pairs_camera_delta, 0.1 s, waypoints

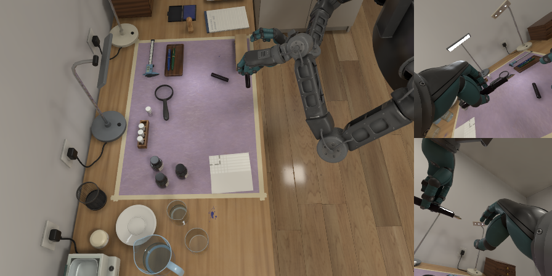R 187 -360 1316, -96 14 26, -29 -60 -74, 48, tips 15 15 124, 24 78 125, 7 78 125, -10 40 66. L 146 -242 1234, -26 41 87, 97 14 21, 12, tips 15 -32 124, 23 -59 125, 6 -59 125, -10 -43 56. Base. Camera 1243, -7 -47 -88

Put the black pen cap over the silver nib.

R: position x=-15 y=-11 z=+21 rotation rx=+1.1 ry=+6.9 rz=-16.2 grip=-1 thumb thumb_x=+0 thumb_y=+0 thumb_z=+0 index index_x=+0 index_y=+0 index_z=+0 ring ring_x=+0 ring_y=+0 ring_z=+0 | L: position x=+2 y=-1 z=+3 rotation rx=+1.7 ry=-10.6 rz=+0.9 grip=-12 thumb thumb_x=+1 thumb_y=-14 thumb_z=-4 index index_x=-1 index_y=+8 index_z=-2 middle middle_x=+0 middle_y=+6 middle_z=-2 ring ring_x=+0 ring_y=+0 ring_z=+0
